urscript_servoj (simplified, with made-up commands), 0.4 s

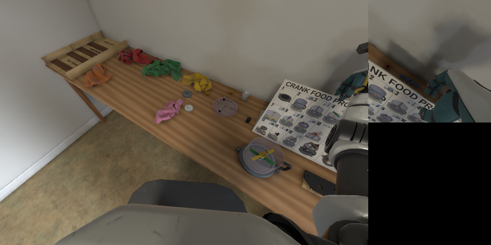R joints 59 41 53 21 -94 3, 516 -607 280, -22 12 -97, 84 -48 -25, 27, tips 15 26 125, 23 68 125, 6 68 125, -10 40 66, -21 39 60. Torso joints 456. Base. Head 4 56. Camera 64 -1 687, 56 4 -83, 7 -100 0
servoj([1.0246, 0.7141, 0.9336, 0.3581, -1.6421, 0.0601])
rq_move(183)
set_thumb([0.015, 0.026, 0.125])
set_index([0.023, 0.068, 0.125])
set_middle([0.006, 0.068, 0.125])
set_ring([-0.010, 0.040, 0.066])
set_little([-0.021, 0.039, 0.060])
set_torso([0.456])
set_base([0.000, 0.000, 0.0000])
set_head([0.0711, 0.9715])

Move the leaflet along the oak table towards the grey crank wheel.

servoj([0.8850, 0.7365, 1.0305, 0.4324, -1.6038, 0.1268])
rq_move(203)
set_thumb([0.015, 0.033, 0.123])
set_index([0.023, 0.063, 0.125])
set_middle([0.006, 0.064, 0.125])
set_ring([-0.010, 0.040, 0.065])
